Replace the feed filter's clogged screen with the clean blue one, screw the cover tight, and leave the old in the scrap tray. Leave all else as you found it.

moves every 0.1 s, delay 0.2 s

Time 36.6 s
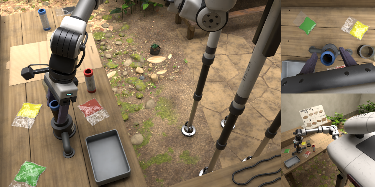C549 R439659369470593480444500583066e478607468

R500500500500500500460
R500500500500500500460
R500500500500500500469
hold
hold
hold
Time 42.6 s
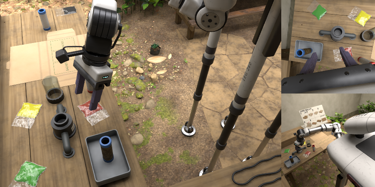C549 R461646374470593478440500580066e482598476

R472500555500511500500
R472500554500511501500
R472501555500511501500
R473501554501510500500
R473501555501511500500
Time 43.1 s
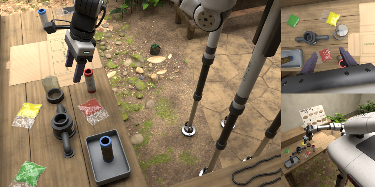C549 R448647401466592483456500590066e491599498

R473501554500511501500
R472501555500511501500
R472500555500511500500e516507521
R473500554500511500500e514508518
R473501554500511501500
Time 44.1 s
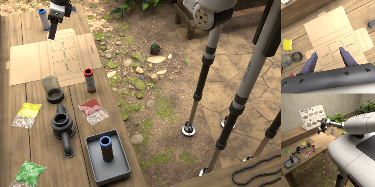C549 R420647457461592498492499600066e507605520

R473501555500511500500
R473501554500511501500
R473501554501511501500
R473500553501510501500
R475501551501510501500
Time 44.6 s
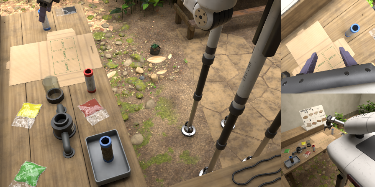C549 R407648485461592504511500599066e509607523

R479506544500509501500
R483511534500508501500
R489516520500506501500
R495517510501504501500
R499512503
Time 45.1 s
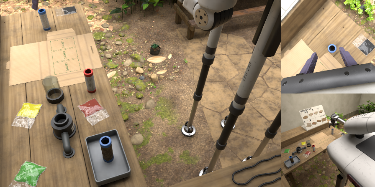C549 R396650508461592511528500596066e505610520

R500505500500501500500
hold
hold
hold
R498507501
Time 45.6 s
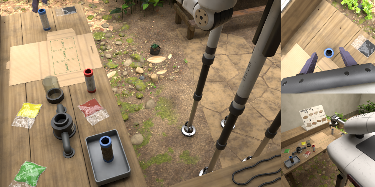C549 R395655511462591513531500595066e505612521

R497516501
R497525501
R498527500
R498524500
R499519500
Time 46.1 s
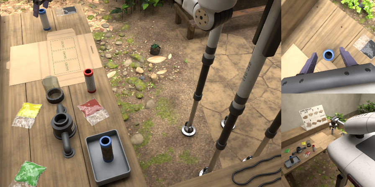C549 R393663511462591513531500595066e504616521

R500511500
hold
hold
R500499500500500500460
R500500500500500500460
R500500500500500500460
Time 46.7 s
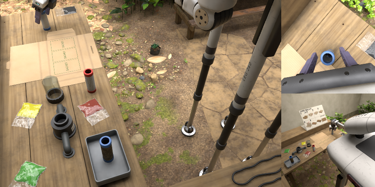C549 R393668511461591513531500595066e504619521

R500500500500500500460
R500500500500500500470
hold
hold
hold
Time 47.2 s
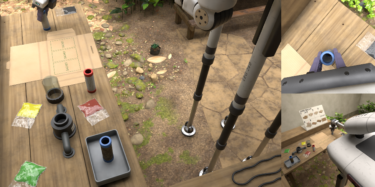C549 R393668511461591513531500595031e504619521

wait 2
R500490500
R500479500500499500500
R500464499500496500500
R500456498500493500500
R502450491500492500500
R505451482500492500500
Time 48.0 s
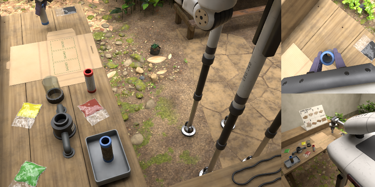C549 R393658511461591511528500596030e504615521

R510461468500492500500
R514474457500491500500
R517488449500491500500
R518495445500491500500
R518499443500491499500e499499498
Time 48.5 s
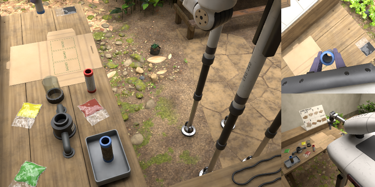C549 R398639497459591506513500599030e505605519

R519500443499491499500
R519501443499491500500
R519500443500492500500
R519500443500491500500
R518500443500491499500
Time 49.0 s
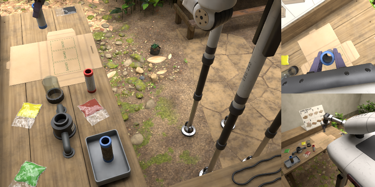C549 R407639468459591499498500600030e505603518

R519500443499491499500
R519499443499491500500
R519500443500491500500
R519500443500491500500
R519500443500491500500
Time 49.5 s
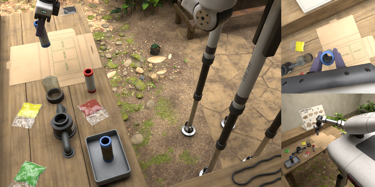C549 R416639439460591493483500598030e499601511

R519500444500491500500
R519500443500491500500
R519500443500491500500
R519500443499491500500
R519500443499491500500
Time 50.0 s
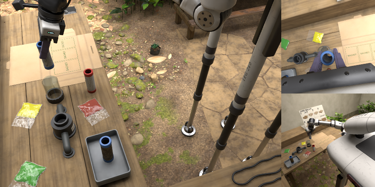C549 R425639410461591487468499595030e491598498

R519500443500491500500
R519500444500491500500
R518501448500492500500
R516504455499493500500
R511513468499493500500
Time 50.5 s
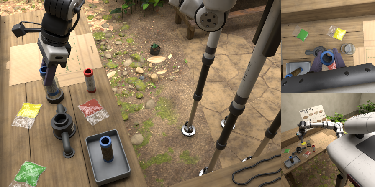C549 R435639381464591481453500588030e483597479

R507523480500494500500
R504525491500495500500
R502521497
R500512501500498500500
hold
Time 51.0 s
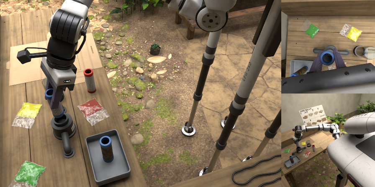C549 R439647369466591478444500583030e480600469

R500500500
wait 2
R500505500
R501510500
R501515500
R500517500
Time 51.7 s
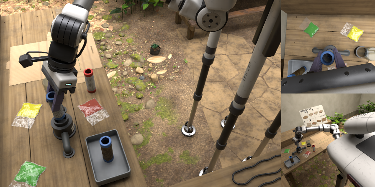C549 R439651369467591477443500582030e479603470

R500517500
R500515500
R500509500
R500504500
hold
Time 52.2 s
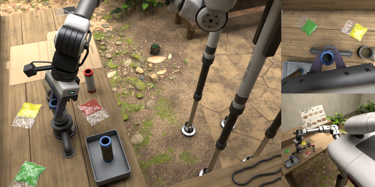C549 R439658369466591477443500582030e478606470

hold
R500501500500500500517
hold
hold
hold
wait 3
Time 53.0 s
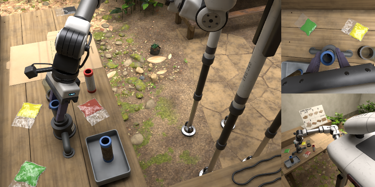C549 R439659369466591477443500582047e478606470

hold
R500491500500500500530
R500480500e501496499
R500469501502496499500e502492498
R499465504504491497500e503488497
R495470513506487496500
R491480523507486495500
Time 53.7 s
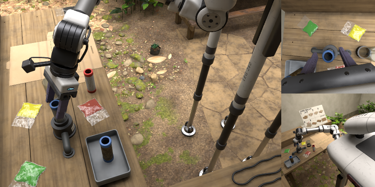C549 R439652369467592477442499581070e479604470

R487491533507485495500
R485498539508483494500
R484502541508482494500
R484503541509482494500
R484506541509482494500
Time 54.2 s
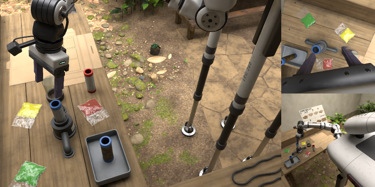C549 R435643382480596482423496564077e480602474

R485511539509482494500
R488521533508483494500
R492528525508484495500
R496529515507486496500
R498522506505490497500
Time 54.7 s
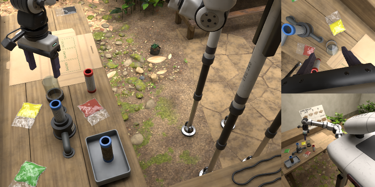C549 R427647401495600492407498536077e480606479

R500513502503495499500
hold
hold
R500499500500500500500
R500500500
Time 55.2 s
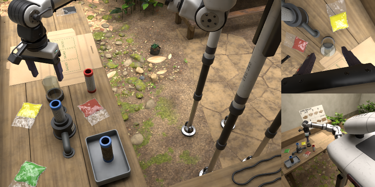C549 R426657405500600499402500522077e479610478

R500504500
R500510500
R500518500
R500524499
R500527499
